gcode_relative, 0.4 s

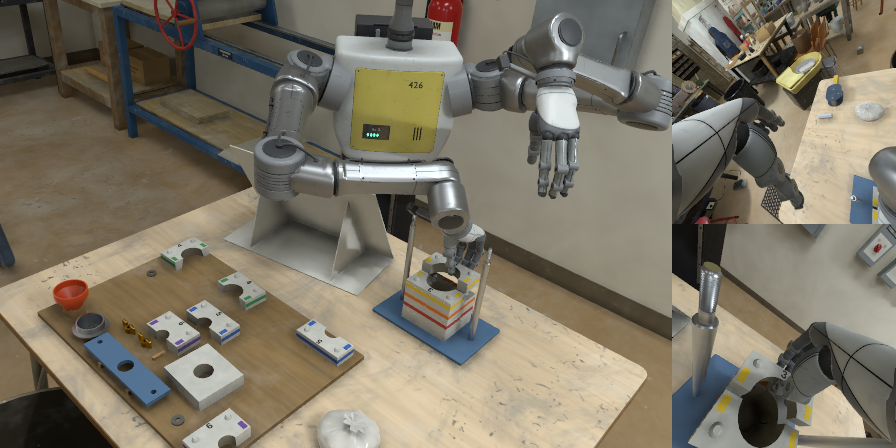R 451 131 137, -1 0 -100, -72 70 0, 13, tips 16 34 134, 25 62 135, 7 63 135, -12 63 131. L 621 195 463, 0 0 -100, -100 0 0, 104, tips 9 10 133, 25 -112 135, 6 -113 135, -11 -113 131. Base. Camera 1613 -204 953, -85 4 -52, 2 100 6

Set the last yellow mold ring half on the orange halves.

T1 G91 G1 X1.9 Y-2.3 Z-14.4 A0.0 B0.0 C0.0 S0.0
